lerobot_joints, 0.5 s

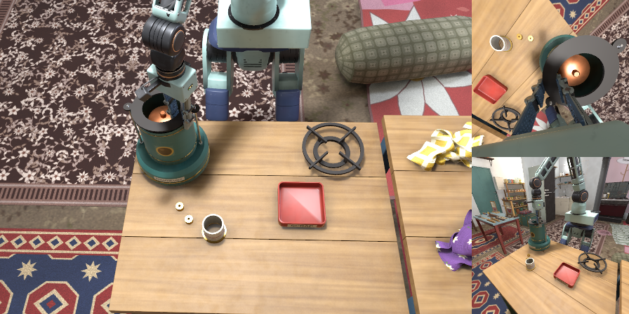R joints 27 17 1 119 -2 44 5, 395 -177 246, -1 -1 -100, -49 -87 1, 28. Torso joints 388. Base. Camera 1042 10 1134, -51 -4 -86, -4 100 -3
{"j1.pos": 26.7, "j2.pos": 17.5, "j3.pos": 1.5, "j4.pos": 118.9, "j5.pos": -1.8, "j6.pos": 43.7, "j7.pos": 5.4, "grip.pos": 20, "t1.pos": 387.9, "forward.pos": 0.0, "left.pos": 0.0, "turn_left.pos": 0.0}

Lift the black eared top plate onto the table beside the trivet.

{"j1.pos": 26.7, "j2.pos": 17.0, "j3.pos": 1.4, "j4.pos": 118.6, "j5.pos": -1.8, "j6.pos": 44.6, "j7.pos": 5.4, "grip.pos": 0, "t1.pos": 387.8, "forward.pos": -0.1, "left.pos": -0.2, "turn_left.pos": 0.0}
